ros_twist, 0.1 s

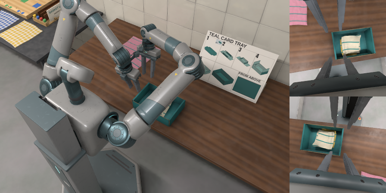R 504 -46 162, -18 -9 -98, -5 100 -8, 46. L 376 -53 161, 20 -7 -98, 5 -100 8, 46. Base. Camera -333 -737 1257, 48 42 -77, 62 -78 -4

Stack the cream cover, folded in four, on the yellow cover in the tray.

right_twist: {linear: {x: 0.000, y: 0.000, z: 0.000}, angular: {x: 0.00, y: 0.00, z: 0.00}}
right_gripper: {position: 0.046}
left_twist: {linear: {x: 0.000, y: 0.000, z: 0.000}, angular: {x: 0.02, y: -0.03, z: -0.01}}
left_gripper: {position: 0.046}
cmd_vel: {linear: {x: 0.000, y: 0.000}, angular: {z: 0.00}}
